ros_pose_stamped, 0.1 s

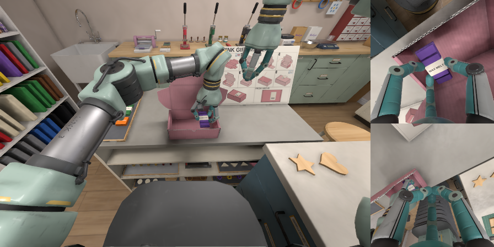R 538 -228 1104, 0 0 -100, -85 -53 0, 0, tips 0 -9 146, 6 3 147, -7 3 147. L 510 -94 930, 0 0 -100, -2 100 0, 37, tips 0 35 147, 16 -16 143, -16 -16 143. Base. Head 0 45. Camera 108 -3 1298, 70 0 -71, 0 -100 0
right_pose: {position: {x: 0.5376, y: -0.2285, z: 1.1042}, orientation: {x: -0.874, y: 0.485, z: 0.000, w: 0.001}}
right_gripper: {position: 0.0000}
right_thumb: {thumb_x: 0.0000, thumb_y: -0.0087, thumb_z: 0.1463}
right_index: {index_x: 0.0065, index_y: 0.0027, index_z: 0.1468}
right_middle: {middle_x: -0.0065, middle_y: 0.0027, middle_z: 0.1469}
left_pose: {position: {x: 0.5103, y: -0.0935, z: 0.9296}, orientation: {x: 0.012, y: -1.000, z: -0.002, w: 0.002}}
left_gripper: {position: 0.0373}
left_thumb: {thumb_x: 0.0000, thumb_y: 0.0349, thumb_z: 0.1467}
left_index: {index_x: 0.0164, index_y: -0.0157, index_z: 0.1434}
left_middle: {middle_x: -0.0158, middle_y: -0.0157, middle_z: 0.1432}
base: {forward: 0.0000, left: 0.0000, turn_left: 0.000}
head: {pan: -0.001, tilt: 0.785}

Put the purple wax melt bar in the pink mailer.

right_pose: {position: {x: 0.5377, y: -0.2281, z: 1.1042}, orientation: {x: -0.874, y: 0.485, z: 0.000, w: 0.000}}
right_thumb: {thumb_x: 0.0000, thumb_y: -0.0053, thumb_z: 0.1446}
right_index: {index_x: 0.0022, index_y: -0.0002, index_z: 0.1442}
right_middle: {middle_x: -0.0012, middle_y: -0.0003, middle_z: 0.1436}
left_pose: {position: {x: 0.5128, y: -0.0945, z: 0.8891}, orientation: {x: 0.012, y: -1.000, z: 0.000, w: 0.000}}
left_gripper: {position: 0.0222}
left_thumb: {thumb_x: 0.0000, thumb_y: 0.0198, thumb_z: 0.1418}
left_index: {index_x: 0.0143, index_y: -0.0077, index_z: 0.1414}
left_middle: {middle_x: -0.0137, middle_y: -0.0077, middle_z: 0.1411}
base: {forward: 0.0001, left: -0.0001, turn_left: 0.000}
